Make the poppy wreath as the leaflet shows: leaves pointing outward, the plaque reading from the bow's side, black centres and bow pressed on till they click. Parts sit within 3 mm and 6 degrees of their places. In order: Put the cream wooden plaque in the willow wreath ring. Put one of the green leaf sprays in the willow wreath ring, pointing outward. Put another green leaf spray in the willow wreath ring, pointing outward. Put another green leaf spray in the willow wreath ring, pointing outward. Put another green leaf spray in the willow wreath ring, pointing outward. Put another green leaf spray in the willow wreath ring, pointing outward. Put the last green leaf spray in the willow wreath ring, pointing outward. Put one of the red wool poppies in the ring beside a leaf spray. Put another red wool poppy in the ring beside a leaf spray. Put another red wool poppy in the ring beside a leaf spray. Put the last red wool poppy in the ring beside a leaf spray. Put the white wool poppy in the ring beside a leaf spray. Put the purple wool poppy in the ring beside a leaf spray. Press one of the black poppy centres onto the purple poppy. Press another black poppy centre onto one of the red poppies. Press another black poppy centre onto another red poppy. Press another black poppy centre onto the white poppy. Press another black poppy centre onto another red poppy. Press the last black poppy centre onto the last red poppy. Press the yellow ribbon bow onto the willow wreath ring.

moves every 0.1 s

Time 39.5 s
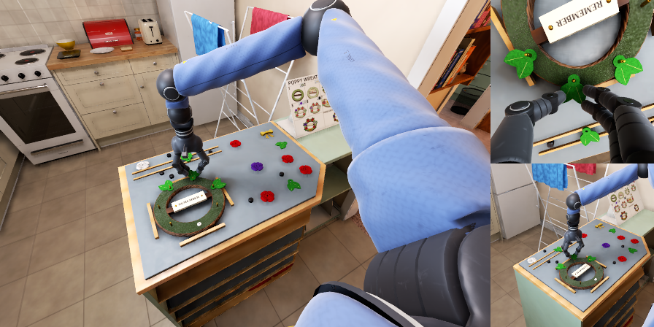C542 R446654404500600501400500493028t500477677i515528679m485528679e547527397

R499504499
R499504499
R500504498
R500504498
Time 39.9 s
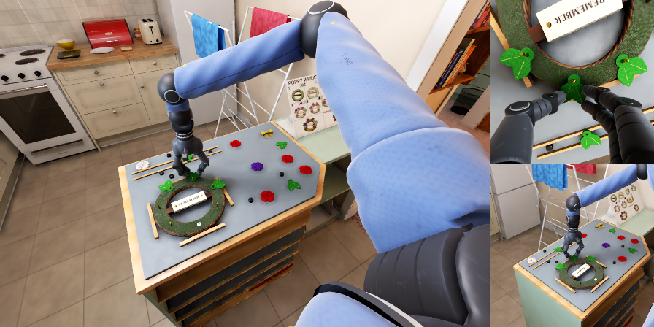C542 R446656404500600501400500493028t500477677i515528679m485528679e547529397

R500502499
hold
R499499499
hold
hold
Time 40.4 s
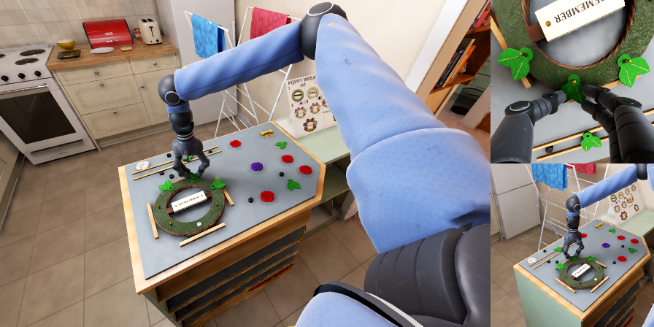C542 R446657404500600501400500493028t500477677i515528679m485528679e546530397

Rt500509496i500492497m500492497
R500498499t500497499i500500499m500501499
R500497499t500486500i500508500m500508500
Rt500484500i500511500m500511500
R499494498
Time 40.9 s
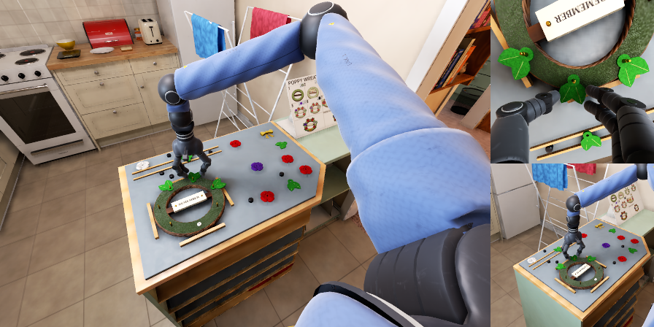C542 R446657404500600501400500493044t500467677i515533678m485533678e547529397

R499491499
R495491509501497500500
R489494521500492500500
R483496533500487500500e479498499
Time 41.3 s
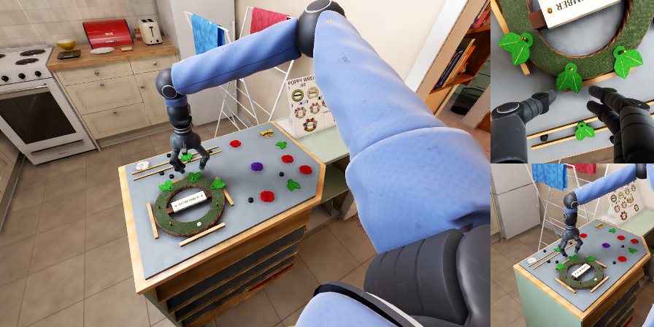C542 R442654410500600501401500485055t500460677i515538678m485538678e544528397

R480498540500484499500e471498498
R478498543500483499500e467499497
R478499544500483500500
R481500539501485500500
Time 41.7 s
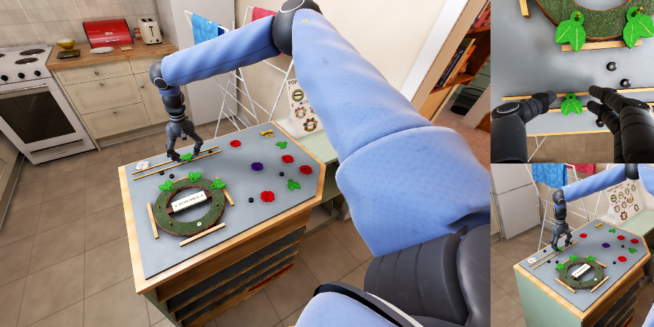C542 R433654430500600499408500460055t500460677i515538678m485538678e531527395

R485501531501488500500
R490502521501492500500
R494502512501496500500
R497501505
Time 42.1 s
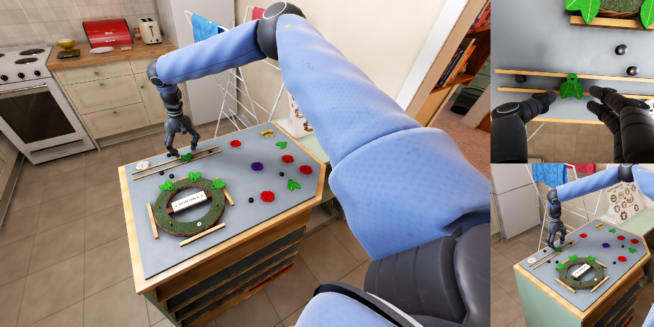C543 R429656438501600499413500451055t500460677i515538678m485538678e522529394

hold
hold
R500505498t500502500i500498500m500498500
R500511498t500505500i500495500m500495500
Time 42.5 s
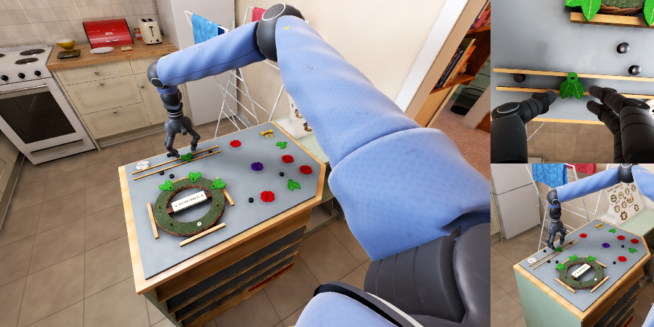C542 R429658438501600500413500451054t500461677i515538678m485538678e521530394

R500513498e496510501
R500510498t500505500i500495500m500495500e494506500
R500505498t500505500i500495500m500495500e496506500
Rt500505500i500495500m500495500
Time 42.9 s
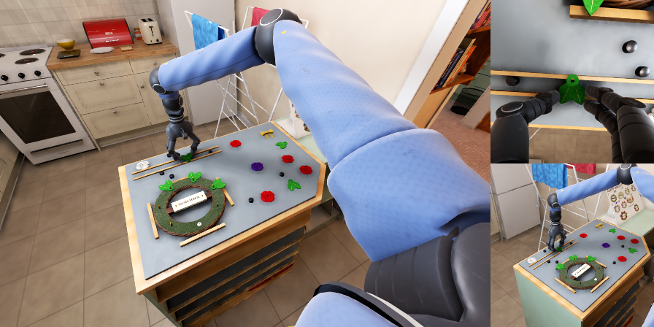C542 R429662438501600500413500451042t500467677i515531678m485532678e521532394

R500499499t500505500i500495500m500495500
Rt500505500i500495500m500495500
R499499499t500505500i500495500m500495500
Rt500505500i500494500m500495500
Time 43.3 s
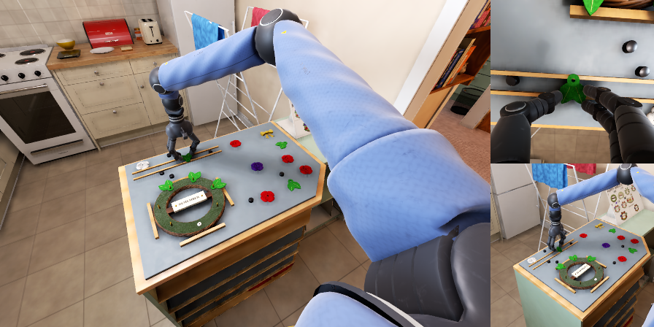C542 R429662438501600500413500451035t500471677i515529679m485528678e520532394

Rt500506500i500494500m500495500
Rt500505500i500499500m500499500
R500499499t500506500i500499499
R500495499t500506500m500500499
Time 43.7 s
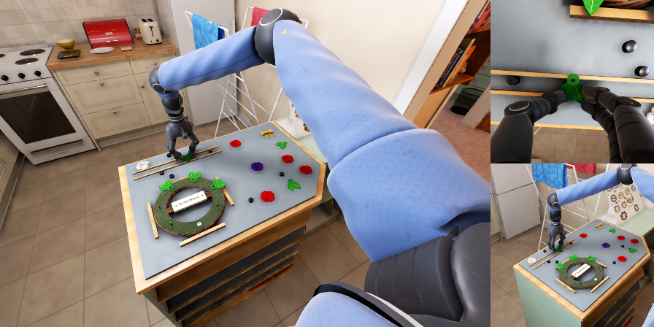C542 R429661438501600500413501451028t500476677i515528679m485527679e520532394

R499488496t500503499i500495499m500496499
R497481486500494500500t500507497i500491498m500492498
R494478473500487500500t500511495i500487497m500488497
R491480459500480500500t500513495
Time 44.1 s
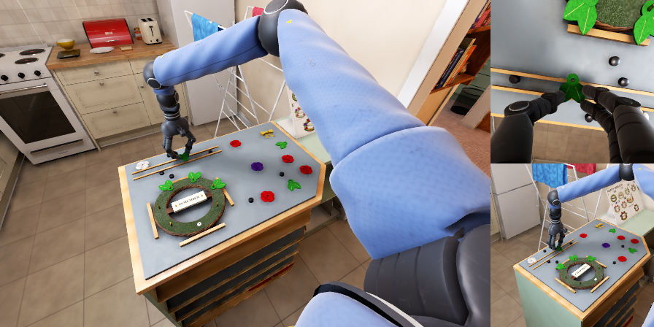C543 R427654430500600500420500439028t500475677i515526679m485526678e522527393

R488483450500474500500e497480495
R487488446500472500500i500488496e493480494
R486490444499471500500
R486492444499472499500
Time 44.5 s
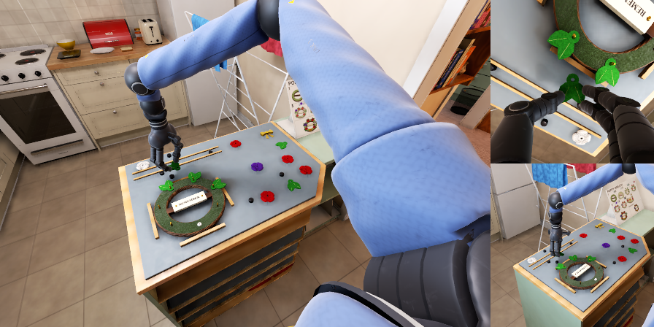C542 R422649407500600501453501412028t500475677i515526679m485526679e521517391

R486494444499472499500
R486495444499472500500e484487492
R486496444499472500500
R486497443499472500500
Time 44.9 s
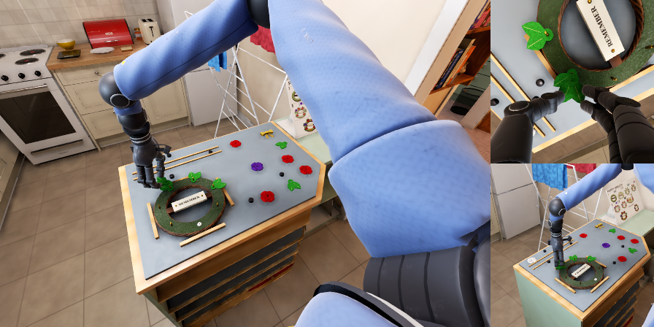C542 R417648385500600500489501401028t500475677i515526679m485526679e514510387

R487499445499473500500
R489502453500477500500
R491504463500483500500e481498493
R494505475499490500500
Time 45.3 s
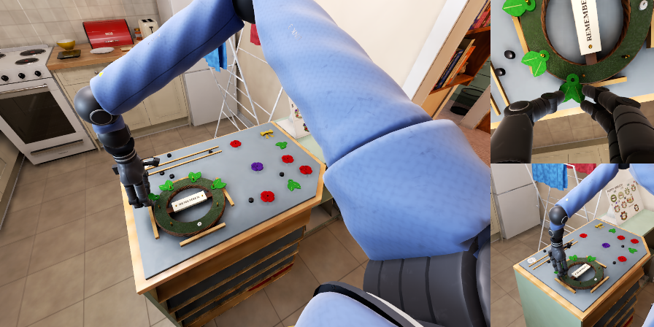C542 R413649364500600501526501403028t500475677i515526679m485526679e506508384

R497504486499495500500
R499502494
hold
hold
hold
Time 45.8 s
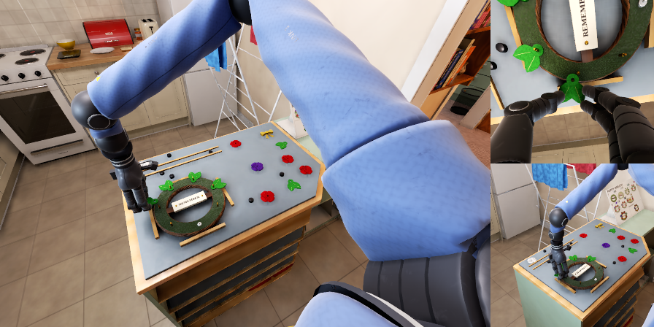C542 R412650362500600500528500404028t500475677i515526679m485526679e504508383

R500499498
R503499497
R504500497
R504500496
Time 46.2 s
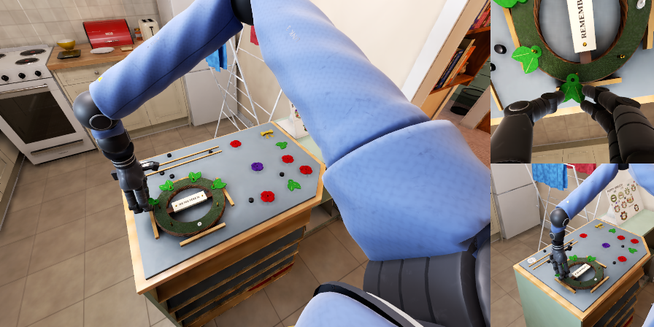C542 R413651361500600500528500404028t500475677i515526679m485526679e505508384

R504501495500501500500
R504501496
R503501497
R502501497
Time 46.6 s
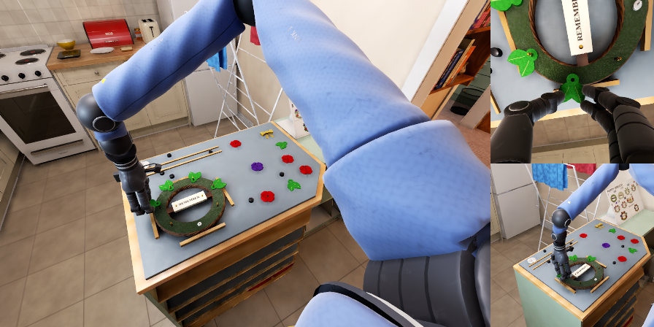C542 R415651360500600500527500404028t500475677i515526679m485526679e506509384

R501503498
R500504498
R499504499
R499504499501500501500
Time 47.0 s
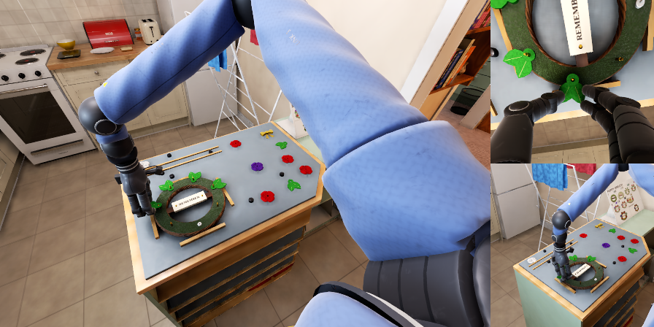C542 R415654360500600500527500404028t500475677i515526679m485526679e505510385

R500504499
R500505499
R499505499
R499505498
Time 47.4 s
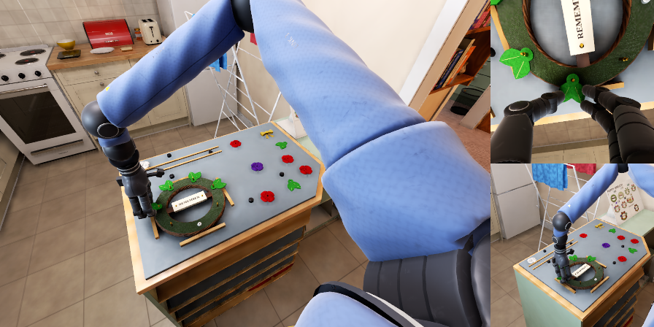C542 R415656360499600500527501404028t500475677i515527679m485526679e505512385

R500504498
R500503499
hold
hold
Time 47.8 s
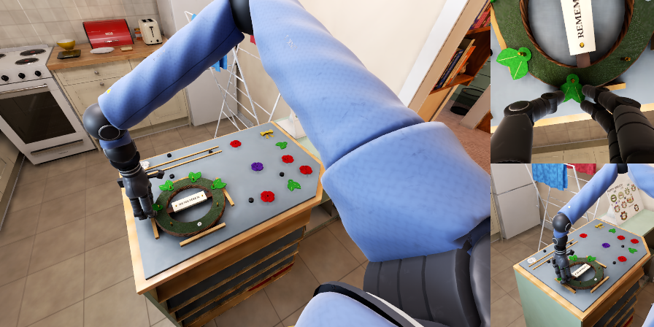C542 R415658360499600500527501404028t500475677i515527679m485526679e505513385

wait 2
Rt500513495
R499498499t500509496i500491497m500492497
Rt500498499i500501499m500502499
R500496498t500488499i500509499m500510499
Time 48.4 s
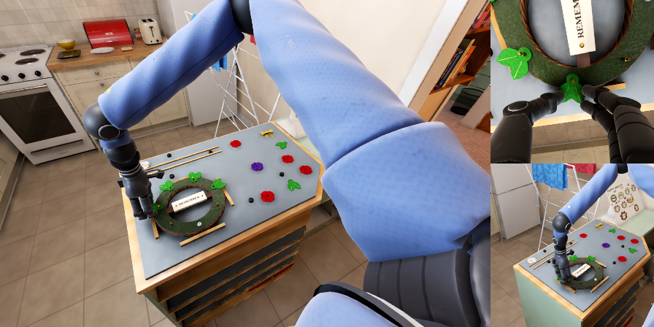C542 R415657360499600500527501404029t500475676i515526678m485526678e505513385

R500492498t500485500i500512500m500512500
R501488500i500511500e503491498
R510487507500499500500t500494500
R521487516500498499500i500502500
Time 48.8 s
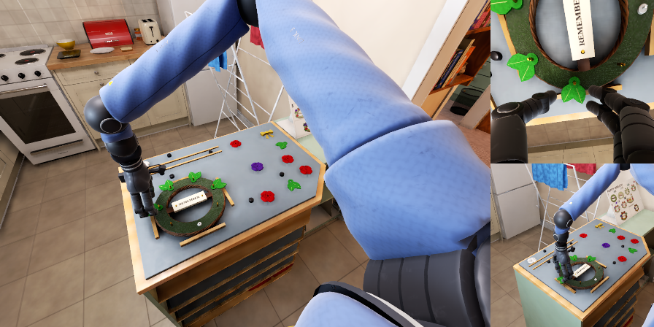C542 R419653363499600501528501404054t500461677i515538678m485537678e508509385

R535491526500497499500
R544494533500496500500e547495510
R547496536500496500500e550496509
R548497536500495500500e548496506
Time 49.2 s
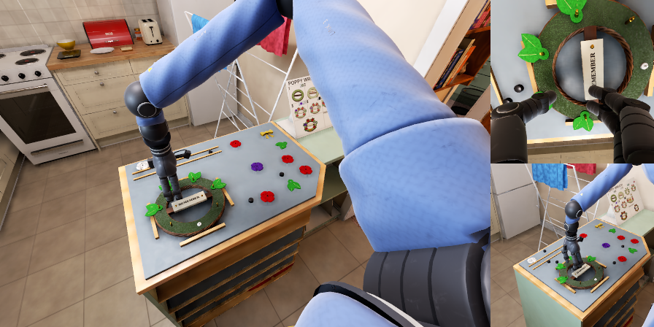C542 R437651378499600500534501406055t500460676i515538678m485538678e527506389

R547498535500495499500e547498505
R547496536500496499500e546498503
R547497536500496499500e545499501
R548498537501496499500e545500500
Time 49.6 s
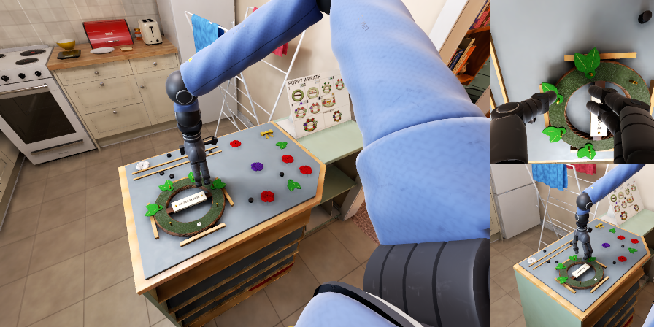C542 R456650392500600500540500408055t500460676i515538678m485538678e548505390

R548498537501496500500e543502499
R547498536500495500500e541501497
R546498535500495499500e544514500
R546498535501496499500e553535504
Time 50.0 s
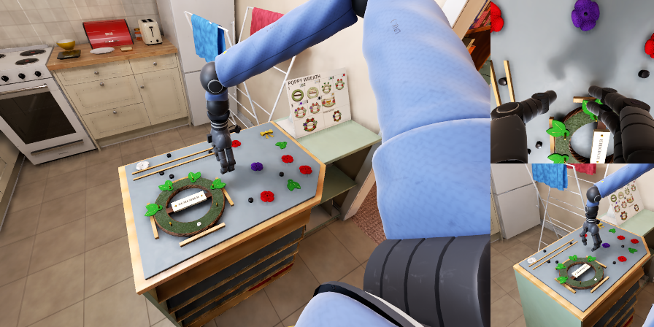C542 R479650411499600499547500412055t500460676i515538678m485538678e569507390

R547499535501496499500e557548504
R548500535501496499500e551545500
R548500536501496499500
R547500536501496499500
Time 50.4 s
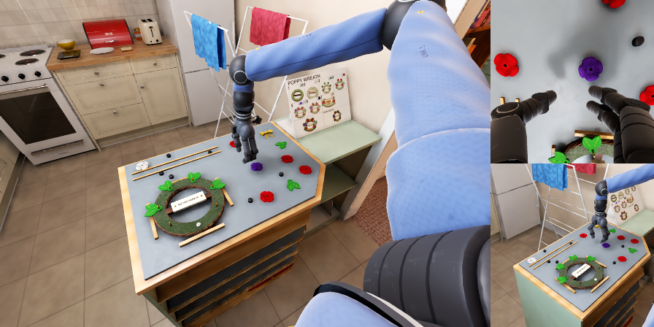C543 R499651428499600500553500415055t500460676i515538678m485538678e591523389

R546500535501496499500
R547501536501496499500e521505493
R547501536501496499500e519508494
R548502537501496499500e521518495
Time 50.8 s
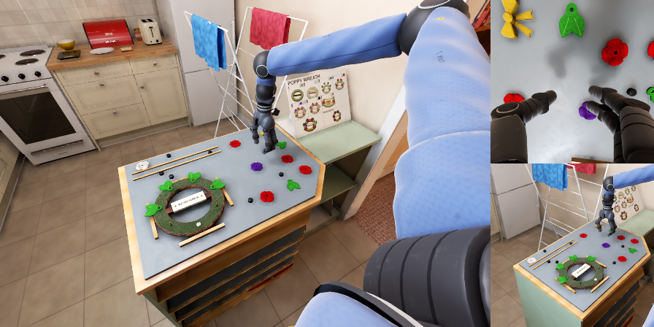C542 R518651443500600499558500418055t500460676i515538678m485538678e602525386

R548504536501496499500
R547506535501496499500
R539507530501497499500
R531508523501498499500
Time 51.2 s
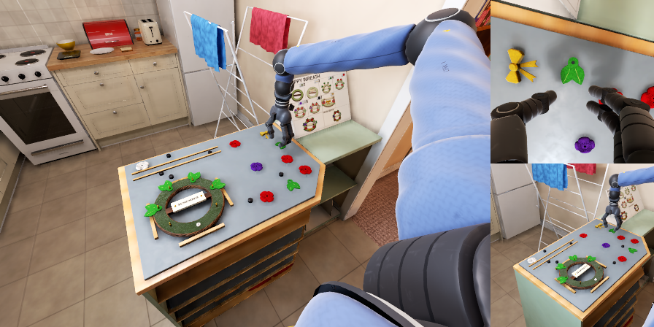C543 R539655460500600499563499422055t500460676i515538678m485538678e608531384

R520507515
R510505507501499500500
R503502501
R501499499
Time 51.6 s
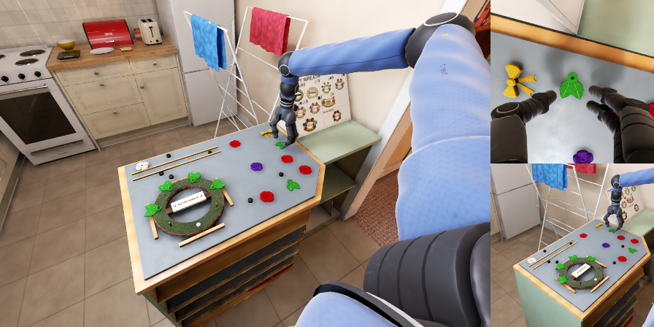C543 R543658463500600499564500423055t500460676i515538678m485538678e609533384

hold
hold
R499505499t500503500i500497500m500497500
R499511499t500505500i500495500m500495500e497516504
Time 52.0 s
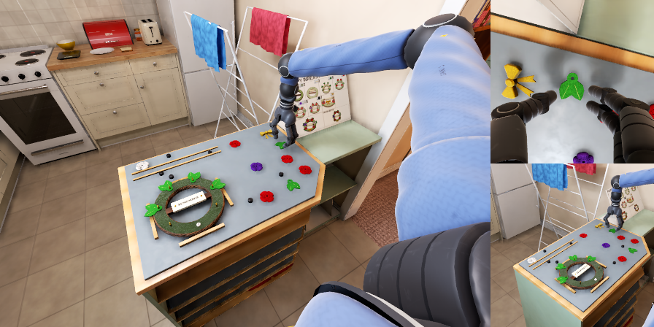C542 R543659463500600500564500423054t500461676i515538678m485537678e609533384

R500512499i500495500e498519504
R500509499t500505500i500495500m500495500e497510503
R499504499t500505500i500495500m500495500e496506503
R499501498t500505500i500495500m500495500e497504502
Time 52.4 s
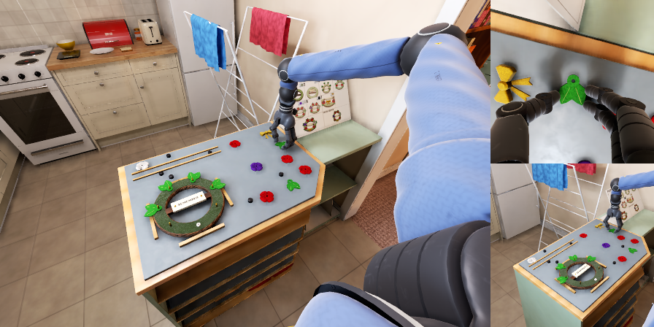C543 R543664463500600500564500423040t500468676i515531678m485531678e609538385

Rt500505500i500495500m500495500e497504502
Rt500505500i500495500m500495500
Rt500505500i500495500m500495500
Rt500505500i500495500m500495500
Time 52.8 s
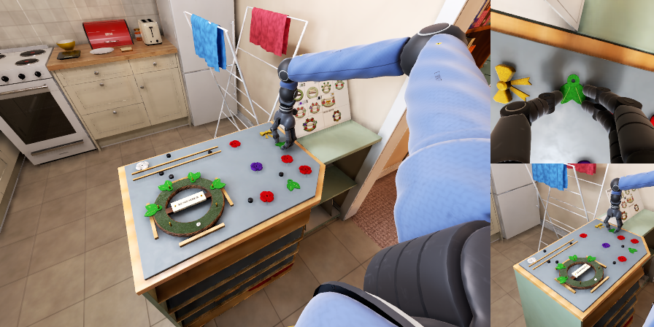C542 R543663463500600500564500423033t500472677i515527678m485528678e609538385

Rt500505500i500494500m500494500
Rt500505500i500499500m500499500
R500499499t500505500m500499499
R499494499t500502500
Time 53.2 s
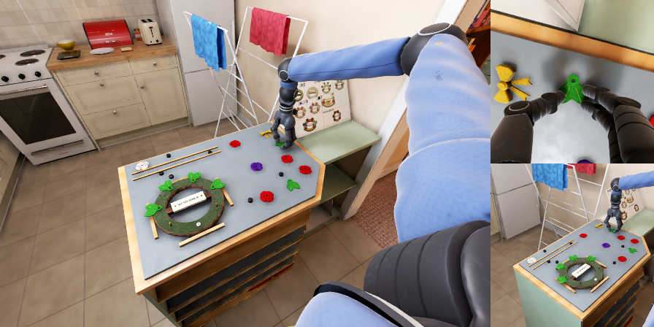C542 R543663463500600500564500423028t500476677i515527679m485527679e609538385

R498487497500499500500t500504498i500494498m500494498
R492481486500492499500t500508496i500490497m500490497
R484478473500482499500t500512495i500488496m500488497
R475480460500473500500
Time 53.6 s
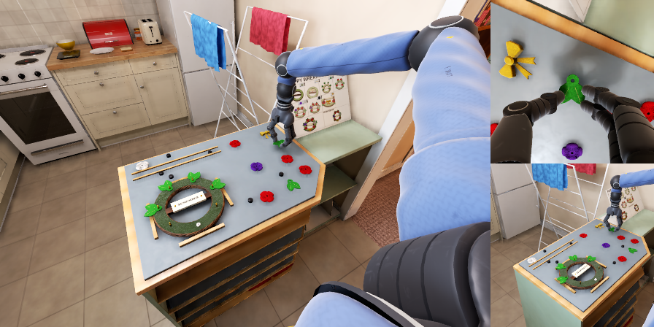C543 R538656455501600500577500437028t500475677i515526678m485526678e611534383

R470485451500467500500i500489497e506490495
R467490447500464500500e502490497
R467492447499464500500e498490499
R467493447498463500500e495491501
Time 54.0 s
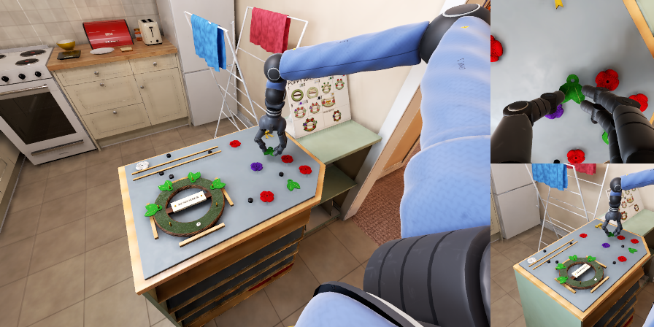C542 R527652436501600501598500479028t500475677i515526678m485526678e613529381

R466493446498463500500e492494503
R467495446499464500500e489494504
R467496446499464500500e486492505
R466496446499463500500e482492507
